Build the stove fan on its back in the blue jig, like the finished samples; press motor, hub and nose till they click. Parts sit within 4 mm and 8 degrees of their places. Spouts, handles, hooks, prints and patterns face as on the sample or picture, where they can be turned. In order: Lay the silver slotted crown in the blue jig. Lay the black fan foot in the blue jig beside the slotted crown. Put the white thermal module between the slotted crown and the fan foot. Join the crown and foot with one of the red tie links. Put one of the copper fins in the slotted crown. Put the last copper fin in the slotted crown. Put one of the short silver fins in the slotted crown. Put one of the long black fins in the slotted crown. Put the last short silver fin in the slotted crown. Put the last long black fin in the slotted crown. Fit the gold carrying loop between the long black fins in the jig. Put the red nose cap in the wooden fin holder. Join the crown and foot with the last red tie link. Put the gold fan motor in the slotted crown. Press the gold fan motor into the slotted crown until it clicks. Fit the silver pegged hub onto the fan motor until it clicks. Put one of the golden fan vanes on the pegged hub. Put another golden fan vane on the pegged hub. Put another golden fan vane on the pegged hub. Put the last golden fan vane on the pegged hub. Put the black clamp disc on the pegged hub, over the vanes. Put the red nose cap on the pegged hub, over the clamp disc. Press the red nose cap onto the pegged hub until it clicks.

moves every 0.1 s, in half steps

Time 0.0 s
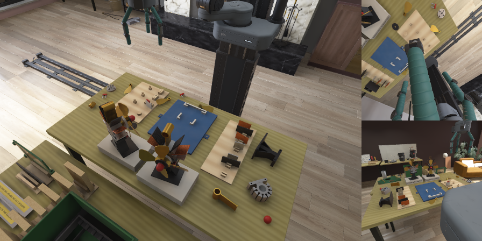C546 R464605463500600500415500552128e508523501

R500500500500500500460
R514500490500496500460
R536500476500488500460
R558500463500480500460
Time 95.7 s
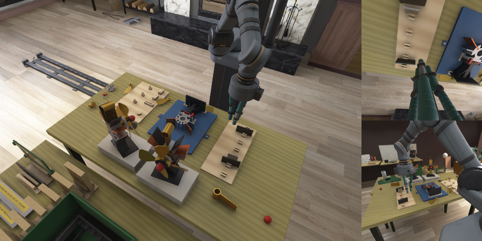C546 R559664408499600500407499462020e554562460

R575518494500556497500e535512485
R551530497498540499500
R526536498500522500500
R510526500
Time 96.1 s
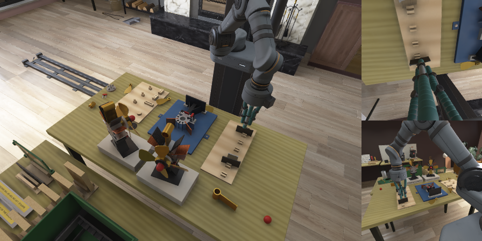C546 R571670407499600500400499492020e561565456

R503510500500502497500
hold
R497498500
hold
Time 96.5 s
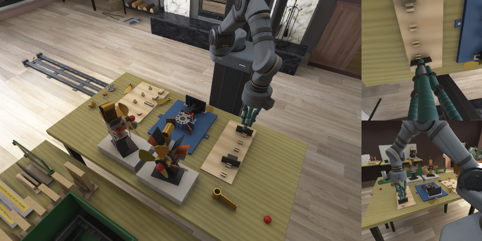C546 R571671407501600500400501493020e560565456

hold
R498512499
R498526496
R498532496
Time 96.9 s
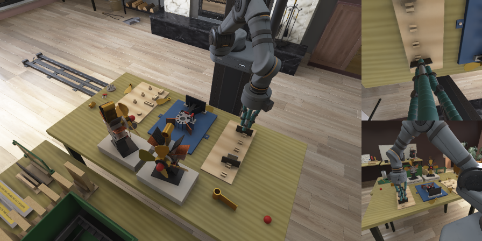C546 R571674407501600500400501493020e560567454

R500528497
R500516500
hold
hold
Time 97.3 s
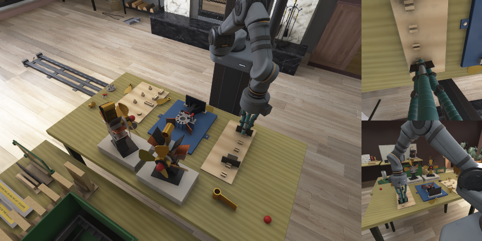C546 R571678406501600500400501493020e561569453

R500500500500500500480
R500502500
hold
R500498500
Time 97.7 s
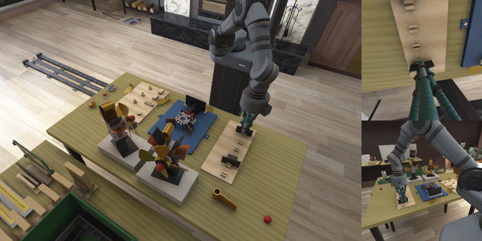C546 R571678406501600500400501493009e561569452

hold
hold
hold
R499474502
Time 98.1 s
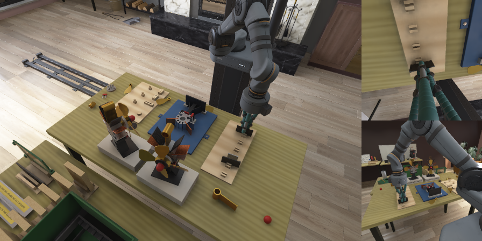C546 R571677406501600500400501493007e561568453

R492448501499498502500
R468442504500488500500
R441450505502480501500
R412464504502472501500
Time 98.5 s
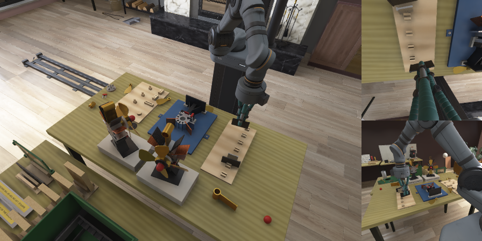C546 R562665407500600500402500482007e556563458

R396476505502466501500
R389484508502462501500
R388486507500462500500
R388488507500462500500
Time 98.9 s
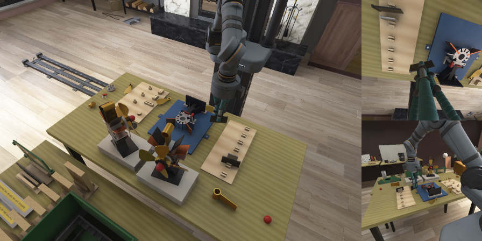C546 R537662409500600500410500455007e543563462

R388488507502462501500
R391488506502462501500
R391488506499462502500
R388488507499462502500
